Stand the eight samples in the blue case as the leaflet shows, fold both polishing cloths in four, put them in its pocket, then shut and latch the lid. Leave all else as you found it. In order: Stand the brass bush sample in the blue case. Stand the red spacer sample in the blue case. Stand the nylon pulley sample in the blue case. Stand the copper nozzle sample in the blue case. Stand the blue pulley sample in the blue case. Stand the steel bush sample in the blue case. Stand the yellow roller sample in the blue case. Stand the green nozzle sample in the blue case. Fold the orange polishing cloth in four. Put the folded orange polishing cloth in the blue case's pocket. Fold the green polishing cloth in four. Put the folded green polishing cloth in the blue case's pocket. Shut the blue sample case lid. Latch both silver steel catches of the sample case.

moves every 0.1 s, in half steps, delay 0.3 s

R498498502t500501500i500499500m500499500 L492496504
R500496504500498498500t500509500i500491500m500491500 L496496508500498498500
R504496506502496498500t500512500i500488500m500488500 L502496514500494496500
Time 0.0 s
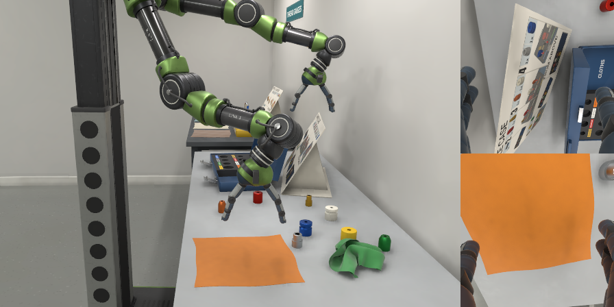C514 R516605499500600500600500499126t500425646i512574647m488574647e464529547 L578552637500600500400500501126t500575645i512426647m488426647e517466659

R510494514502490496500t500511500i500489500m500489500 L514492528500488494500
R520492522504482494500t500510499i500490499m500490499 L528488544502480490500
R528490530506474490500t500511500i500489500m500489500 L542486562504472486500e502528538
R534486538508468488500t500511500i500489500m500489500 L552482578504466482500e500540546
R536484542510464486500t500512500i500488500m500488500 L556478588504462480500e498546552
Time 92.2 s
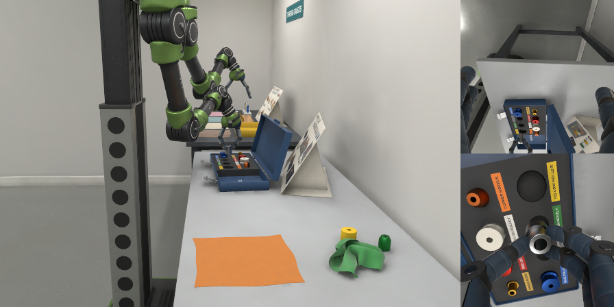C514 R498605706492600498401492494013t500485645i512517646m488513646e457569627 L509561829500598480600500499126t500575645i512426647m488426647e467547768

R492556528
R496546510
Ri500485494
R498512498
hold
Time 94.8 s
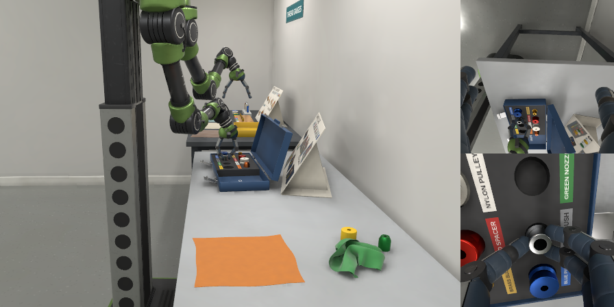C514 R495621719491600498401491488013t500485645i512517646m488513646e458565635 L509561829500598479600500499126t500575645i512426647m488426647e467547768

hold
Rt500507498i500492498m500496499
Rt500501500i500500501m500501500
R498496498t500499500i500502500m500502500
Rt500497500i500503500m500503500
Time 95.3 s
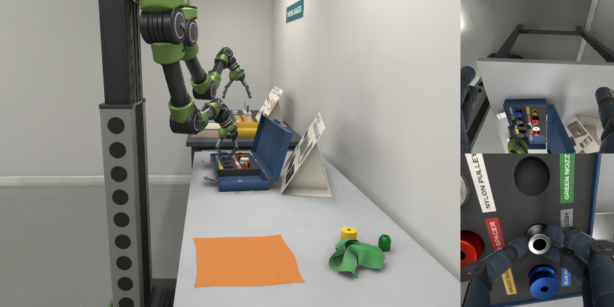C514 R495621719491600499401491488014t500484646i512517646m488513646e457565635 L509561829500598479600500499126t500575645i512426647m488426647e467547768

Rt500496499i500503499m500503499
Rt500492500i500507500m500509500
Rt500493500i500506500
Ri500503500
hold
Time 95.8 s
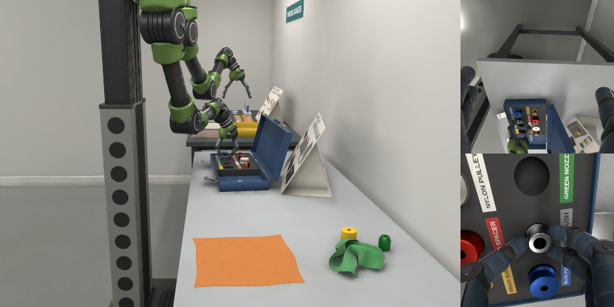C514 R495621719491600499401491488023t500479645i512522646m488518646e457565635 L509561829500598479600500499126t500575645i512426647m488426647e467547768

Ri500499500
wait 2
R500490498t500492500i500508500m500509500
R498476498t500485500i500515500m500516500
R498450496
R500430490
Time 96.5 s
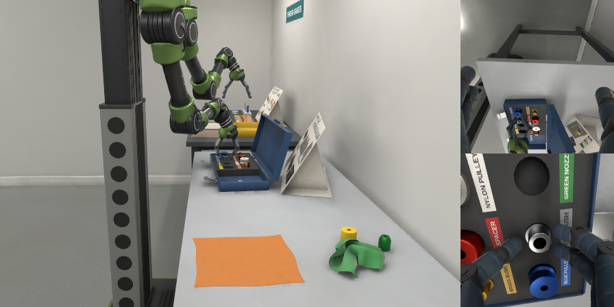C514 R495621719491600498401491488035t500473646i512526647m488525647e458565635 L509561829500598479600500499126t500575645i512426647m488426647e467547768

R506422466500504500500
R512428438500508498500
R519450408500512498500
R523474388500514498500
R525490378500516498500
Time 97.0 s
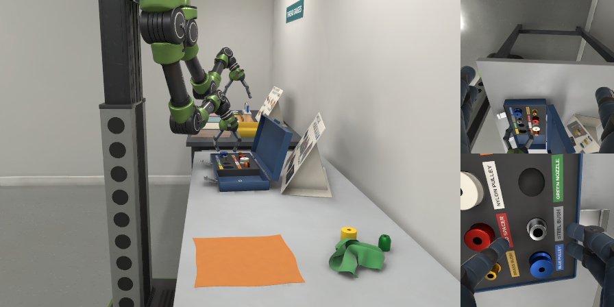C514 R496609715491600499401491489063t500460646i512539647m488539646e457566632 L509561829500598479600500499126t500575645i512426647m488426647e467547768

R527496374498516498500
R527498374498516496500
R527498374498516496500
R527498374498516496500
R527498372498516496500
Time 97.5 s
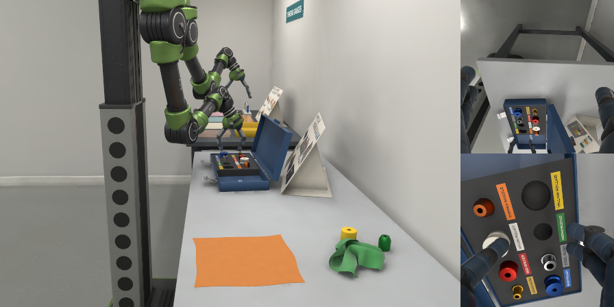C514 R502605692493600500400493500063t500460646i512539647m488540646e455573616 L509561829500598479600500499126t500575645i512426647m488426647e467547768

R525500372500516496500
R525500372500516496500
R525500374498516496500
R527498374498516498500
R527498374498516498500
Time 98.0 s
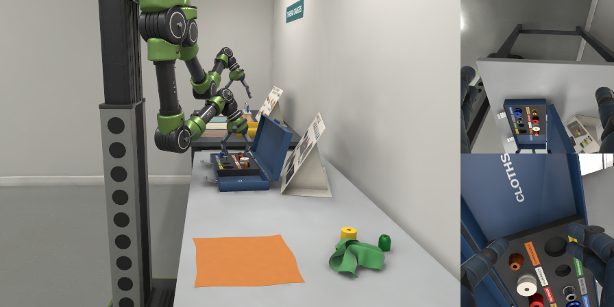C514 R507605667495600501401495511063t500460646i512539647m488540646e448575599 L509561829500598479600500499126t500575645i512426647m488426647e467547768

R527498374498516496500
R527500374498516496500
R529500374498516496500
R531500374498518496500
R535500376498518496500
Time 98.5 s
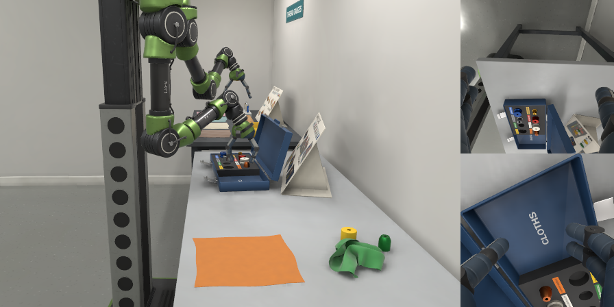C514 R513605642497600501402497522063t500460646i512539647m488540646e438575587 L509561829500598479600500499126t500575645i512426647m488426647e467547768

R541500378498516496500
R545500380500516496500
R551500380500518496500
R553502382500520498500
R559502384498520500500
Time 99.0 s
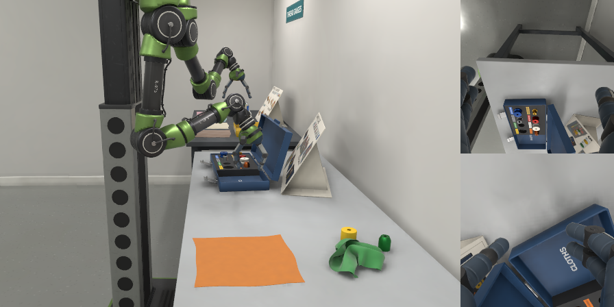C514 R521605617499600501406499533063t500460646i512539647m488540646e430574587 L509561829500598479600500499126t500575645i512426647m488426647e467547768

R563502388498520500500
R569502390498520500500
R571504392500520500500
R573504392500520500500
R575502394500522500500
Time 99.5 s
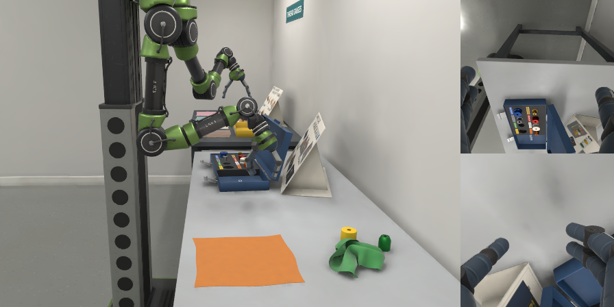C514 R532606594499600501411498546063t500460646i512539647m488540646e435575593 L509561829500598479600500499126t500575645i512426647m488426647e467547768

R575502394500522500500
R577502396500520500500
R577502396500520500500
R575502396500520500500
R575502396500520500500
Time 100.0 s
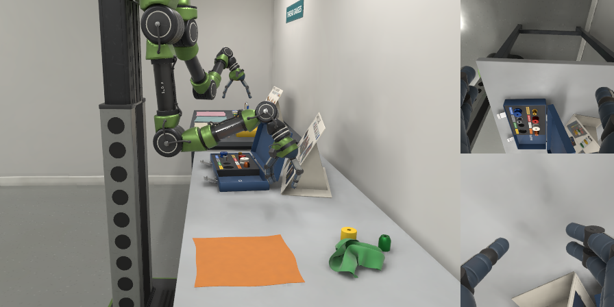C514 R548607573498600503419497558063t500460646i512539647m488540646e452575593 L509561829500598479600500499126t500575645i512426647m488426647e467547768

R575502396500520500500
R575502396500520500500
R575502396500520502500
R575502394500522500500
R575502396500522500500
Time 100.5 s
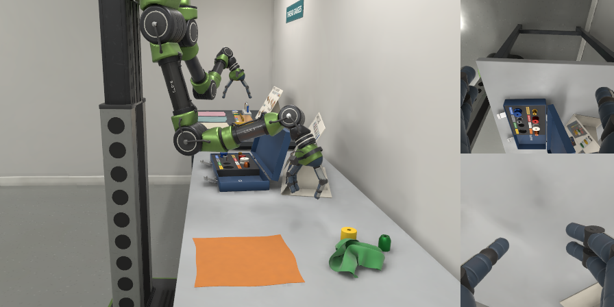C514 R563608553498600504427496569063t500460646i512539647m488540646e471572586 L509561829500598479600500499126t500575645i512426647m488426647e467547768

R573504396500522500500
R573508398498522500500
R565530408498518500500
R554554424500514500500
R534576450
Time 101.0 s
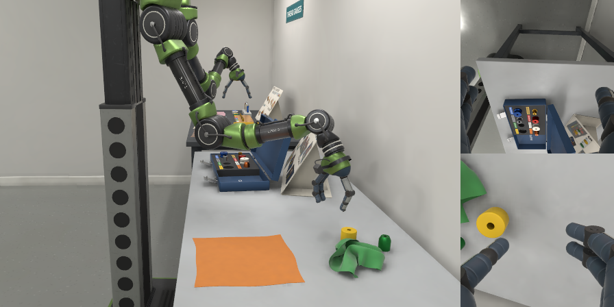C514 R580609530497600505440495580063t500460646i512539647m488540646e490562575 L509561829500598479600500499126t500575645i512426647m488426647e467547768

R516584474
R504574492
R498554498498500498500
R498530500
hold
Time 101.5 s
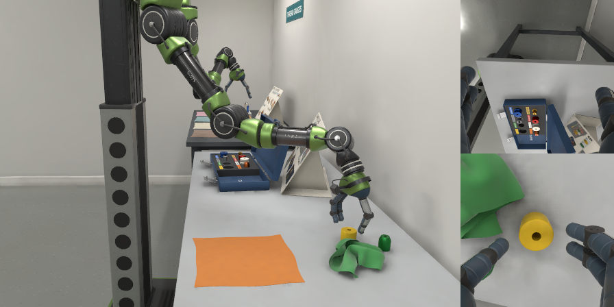C514 R586622522497600505444494582063t500460646i512539647m488540646e500554569 L509561829500598480600500499126t500575645i512426647m488426647e467547768

R498506500
hold
hold
hold
R500496500t500504500i500496500m500496500
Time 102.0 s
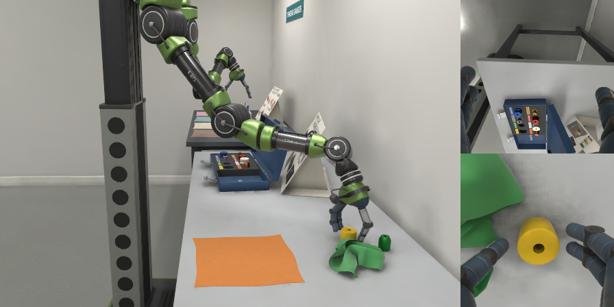C514 R586626522497600504444495582063t500460646i512539647m488540646e500554569 L509561829500598479600500499126t500575645i512426647m488426647e467547768

R500494502t500505500i500495500m500495500
R502494502t500505500i500495500m500495500
R500496500t500505500i500495500m500495500
Rt500505500i500495500m500495500
R498498498t500505500i500495500m500495500
Rt500505500i500495500m500495500
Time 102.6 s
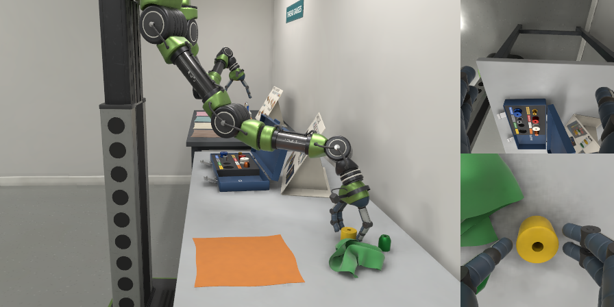C514 R586626522497600504444495582053t500465646i512534647m488535647e500554569 L509561829500598479600500499126t500575645i512426647m488426647e467547768

Rt500505500i500495500m500495500
Rt500506500i500495500m500495500
Rt500506500i500495500m500495500
Rt500500499i500500499m500495500
Rt500504498i500497499m500498499
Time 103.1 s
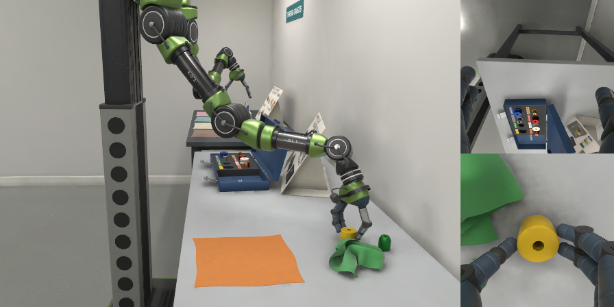C514 R586625522497600504444495582039t500472646i512528647m488527647e500554569 L509561829500598479600500499126t500575645i512426647m488426647e467547768

Rt500510497i500492498m500494498
Rt500516496i500489498m500491498
Rt500512497i500491498m500492498
Ri500490498
R498496500
R498488498
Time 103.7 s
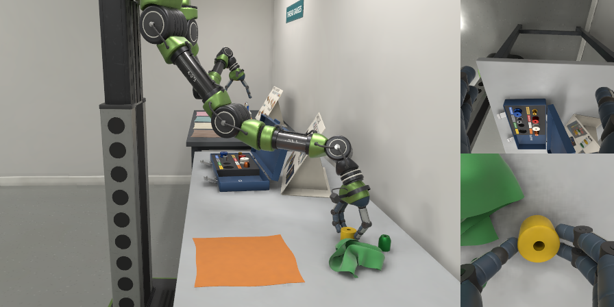C514 R586625522497600504444495582036t500474645i512528647m488526647e500554569 L509561829500598479600500499126t500575645i512426647m488426647e467547768

R498476498
R498452498
R496430502
R486410514m500491498
R474404530500498500500t500512496i500488497m500490497
R454424552500490500500t500514496i500487497m500489497
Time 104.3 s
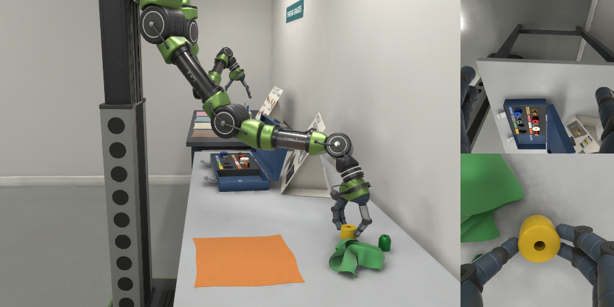C514 R586621522497600504444495582036t500474645i512528647m488526647e499555570 L509561829500598479600500499126t500575645i512426647m488426647e467547768

R438452572500482500500i500486497m500488497
R424478586500478500500
R419490594500478500500
R417496596500478500500
R417498598500478500500
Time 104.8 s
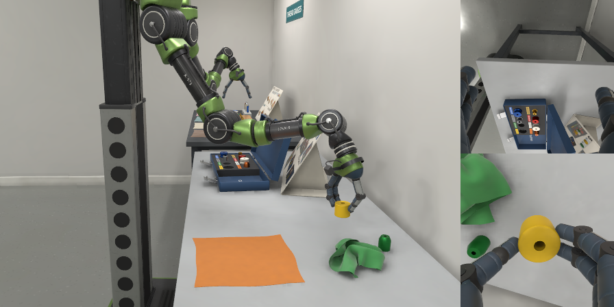C514 R578606533498600503438496578036t500474645i512527647m488526646e489563576 L509561829500598479600500499126t500575645i512426647m488426647e467547768

R419498598500478500500
R419498598500478500500
R419498596500480500500
R417498596500480500500
R417498596500480498500
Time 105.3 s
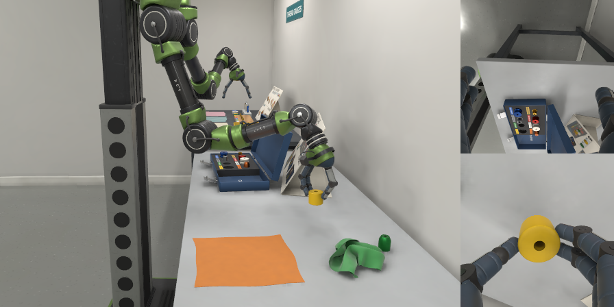C514 R564605551498600502428497569036t500474645i512527647m488526646e470572587 L509561829500598479600500499126t500575645i512426647m488426647e467547768

R417498596502478498500
R417498596502478500500
R419498596500478500500
R419498596500480500500
R421498598500480500500
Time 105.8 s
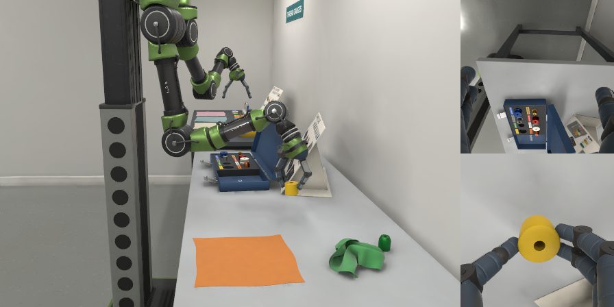C514 R548605571499600501418499558036t500474645i512527647m488526646e451575593 L509561829500598479600500499126t500575645i512426647m488426647e467547768

R423498598500478500500
R425498600500478498500
R429498602500478498500
R433498606502478500500
R439498610502478502500
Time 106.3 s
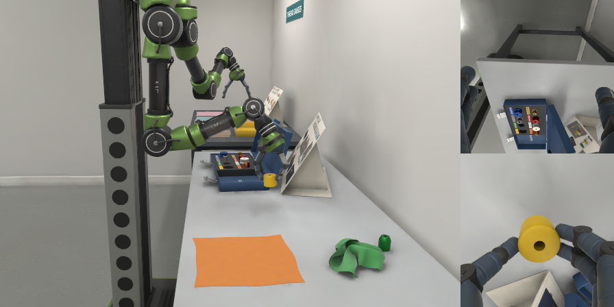C514 R531605594499600500410500544036t500474645i512527647m488526646e433575593 L509561829500598479600500499126t500575645i512426647m488426647e467547768

R443498612502478502500
R447500614502478502500
R451500616502480502500
R457500618502480504500
R461500620502480504500
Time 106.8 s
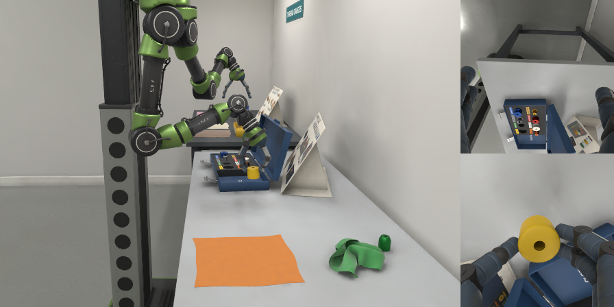C514 R520604614500600499405500531036t500474645i512527647m488526646e428574586 L509561829500598479600500499126t500575645i512426647m488426647e467547768

R465500622504480504500
R465500622504478504500
R467498622502478504500
R467498624502478504500
R467498624502480504500
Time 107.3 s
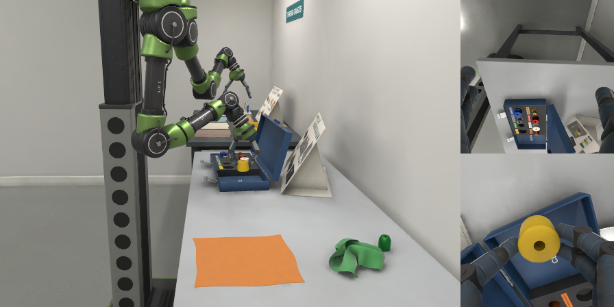C514 R512605638498600500401498517036t500474645i512527647m488526646e436575585 L509561829500598480600500499126t500575645i512426647m488426647e467547768

R465498622502480504500
R465498622502480504500
R465500622502478504500
R467502620502478504500
R469510612502478502500
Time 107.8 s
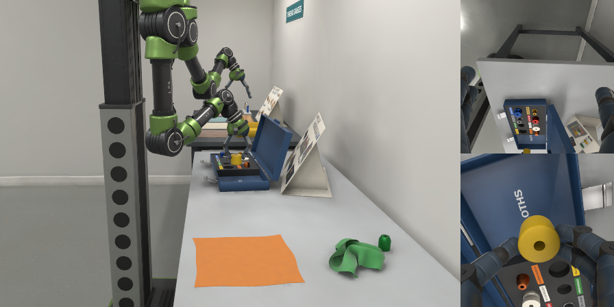C514 R506605663496600500400496502036t500474645i512527647m488526646e446576596 L509561829500598480600500499126t500575645i512426647m488426647e467547768

R474532588502484502500
R482552558
R490556528
R494546510
R496528502
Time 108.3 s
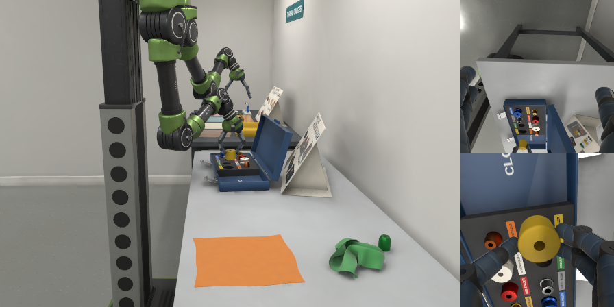C514 R500609686494600499401494488036t500474645i512527647m488526646e451574608 L509561829500598479600500499126t500575645i512426647m488426647e467547768

hold
hold
R498500498
hold
hold
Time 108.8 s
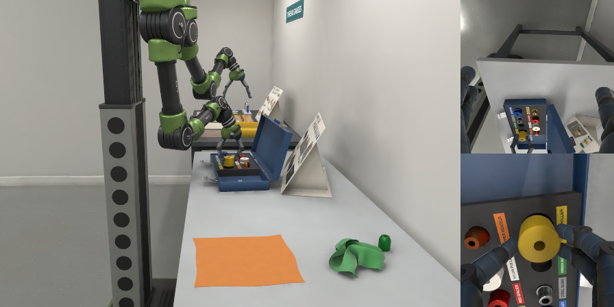C514 R499615688494600500401494488036t500474645i512527647m488526646e451574608 L509561829500598479600500499126t500575645i512426647m488426647e467547768

R498504498
R496508498
R496510500
R496510500
R498510498
R498510498
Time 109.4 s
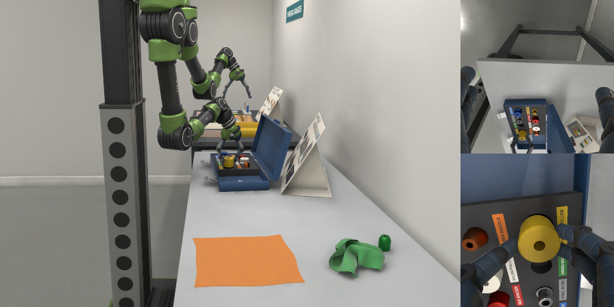C514 R499616688494600500401494488036t500474645i512527647m488526646e451574607 L509561829500598479600500499126t500575645i512426647m488426647e467547768

R498512498
R498512498
R498514498
R498512498
R498510498
